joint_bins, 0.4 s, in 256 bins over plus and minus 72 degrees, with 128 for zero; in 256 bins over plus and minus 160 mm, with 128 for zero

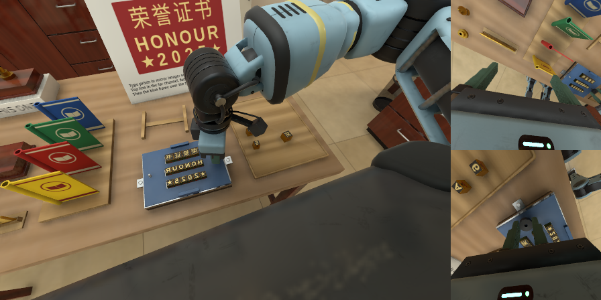R joints 131 28 -102 118 -86 79 -158, 415 -79 55, 0 0 -100, -92 39 0, 25. L joints 152 65 -97 109 -71 105 -123, 450 350 233, 0 0 -100, 20 -98 0, 110. Torso joints 341. Base. Head -20 58. Camera 200 -24 426, 49 -18 -85, -35 -94 0

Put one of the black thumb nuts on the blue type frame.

126 128 128 128 125 128 115 36 128 128 128 128 128 128 128 255 128 128 128 128 128 128
